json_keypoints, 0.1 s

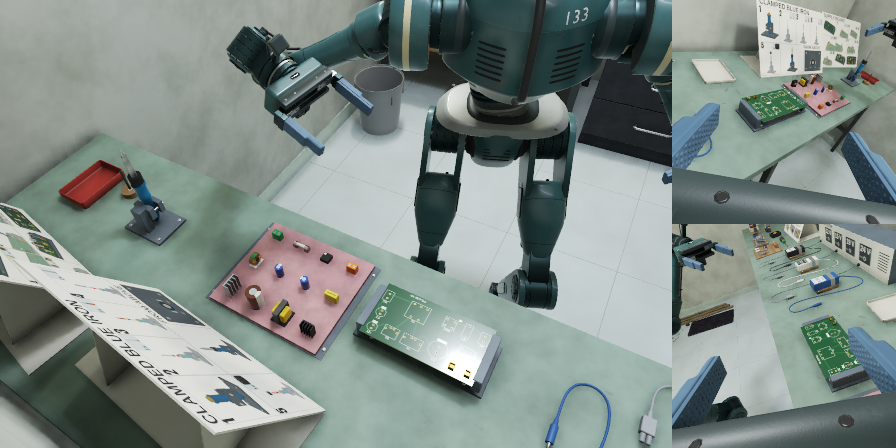R 352 -293 1085, 45 82 -35, 87 -49 -2, 110. L 423 218 1040, 37 -90 -24, -91 -40 10, 110. Base. Camera 970 -136 1562, -64 -19 -74, -20 98 -8
{"right": {"points": [297.3, -391.0, 1126.9, 295.2, -260.6, 1086.8, 408.4, -324.5, 1083.7]}, "left": {"points": [379.6, 326.1, 1068.2, 364.1, 192.4, 1045.8, 482.8, 244.0, 1033.4]}, "base": [0.0, 0.0, 0.000]}

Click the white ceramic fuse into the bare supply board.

{"right": {"points": [318.3, -378.5, 1118.2, 306.7, -250.2, 1073.0, 424.1, -306.0, 1071.4]}, "left": {"points": [379.6, 326.2, 1067.8, 364.2, 192.5, 1045.4, 482.9, 244.0, 1033.0]}, "base": [-0.1, 0.0, 0.000]}
